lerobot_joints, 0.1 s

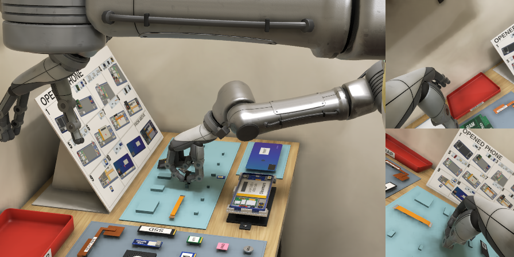R joints -3 40 -20 102 17 -48 36, 535 -418 31, 4 6 -100, 100 -9 4, 0, tips 18 39 122, 19 60 124, 7 47 76, -11 44 68. L joints 89 32 -83 85 -123 70 -100, 673 -26 310, 0 0 -100, -100 0 0, 104, tips 9 10 133, 25 -112 135, 6 -113 135, -11 -113 131. Torso joints 882. Base. Camera 195 876 736, 22 -89 -39, -97 -23 -2
{"right_j1.pos": -3.2, "right_j2.pos": 40.4, "right_j3.pos": -19.5, "right_j4.pos": 101.7, "right_j5.pos": 17.4, "right_j6.pos": -48.0, "right_j7.pos": 36.0, "right_grip.pos": 0, "right_thumb_x.pos": 17.8, "right_thumb_y.pos": 38.9, "right_thumb_z.pos": 122.1, "right_index_x.pos": 19.1, "right_index_y.pos": 60.2, "right_index_z.pos": 123.6, "right_middle_x.pos": 7.3, "right_middle_y.pos": 47.4, "right_middle_z.pos": 76.3, "right_ring_x.pos": -10.7, "right_ring_y.pos": 44.5, "right_ring_z.pos": 67.8, "left_j1.pos": 88.9, "left_j2.pos": 32.0, "left_j3.pos": -83.0, "left_j4.pos": 85.0, "left_j5.pos": -122.8, "left_j6.pos": 70.4, "left_j7.pos": -100.4, "left_grip.pos": 100, "left_thumb_x.pos": 8.8, "left_thumb_y.pos": 9.9, "left_thumb_z.pos": 133.1, "left_index_x.pos": 24.9, "left_index_y.pos": -112.5, "left_index_z.pos": 134.8, "left_middle_x.pos": 6.5, "left_middle_y.pos": -112.6, "left_middle_z.pos": 135.3, "left_ring_x.pos": -11.4, "left_ring_y.pos": -113.2, "left_ring_z.pos": 131.3, "t1.pos": 882.2, "forward.pos": 0.0, "left.pos": 0.0, "turn_left.pos": 0.0}

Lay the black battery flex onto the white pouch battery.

{"right_j1.pos": -3.9, "right_j2.pos": 40.7, "right_j3.pos": -19.1, "right_j4.pos": 103.1, "right_j5.pos": 17.5, "right_j6.pos": -48.7, "right_j7.pos": 36.5, "right_grip.pos": 0, "right_thumb_x.pos": 17.9, "right_thumb_y.pos": 40.6, "right_thumb_z.pos": 121.7, "right_index_x.pos": 19.2, "right_index_y.pos": 59.2, "right_index_z.pos": 122.8, "right_middle_x.pos": 7.1, "right_middle_y.pos": 47.4, "right_middle_z.pos": 76.9, "right_ring_x.pos": -10.7, "right_ring_y.pos": 44.0, "right_ring_z.pos": 68.0, "left_j1.pos": 88.9, "left_j2.pos": 32.0, "left_j3.pos": -83.0, "left_j4.pos": 85.0, "left_j5.pos": -122.8, "left_j6.pos": 70.4, "left_j7.pos": -100.4, "left_grip.pos": 100, "left_thumb_x.pos": 8.8, "left_thumb_y.pos": 9.9, "left_thumb_z.pos": 133.1, "left_index_x.pos": 24.9, "left_index_y.pos": -112.5, "left_index_z.pos": 134.8, "left_middle_x.pos": 6.5, "left_middle_y.pos": -112.6, "left_middle_z.pos": 135.3, "left_ring_x.pos": -11.4, "left_ring_y.pos": -113.2, "left_ring_z.pos": 131.3, "t1.pos": 882.3, "forward.pos": 0.1, "left.pos": 0.0, "turn_left.pos": 0.0}
